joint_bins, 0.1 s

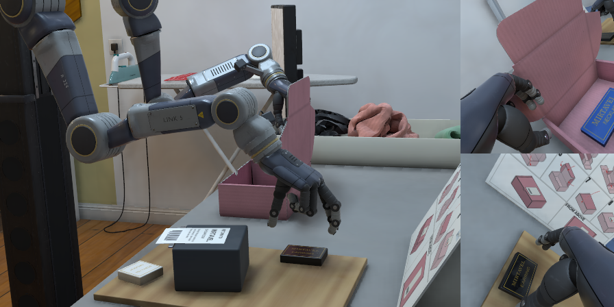R joints 9 31 -7 67 5 -61 -3, 626 -234 840, 0 0 -100, 100 -1 0, 96, tips 15 -9 124, 24 102 125, 7 102 125, -10 40 66, -21 39 60. L joints 44 14 -14 97 53 -87 -45, 471 252 914, 11 -34 -93, -87 43 -26, 37, tips 15 -21 124, 24 -73 125, 6 -73 125, -10 -40 66, -21 -39 59. Torso joints 630. Base. Camera 918 -1334 1225, -35 91 -22, 94 35 -4

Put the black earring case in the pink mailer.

128 127 128 123 130 133 125 255 128 128 128 128 128 128 128 128 128 128 128 128 128 128 128 128 128 128 128 128 128 128 98 128 128 128 128 128 128 128 128 128 128 128 128 128 128 128 128 128 128 128
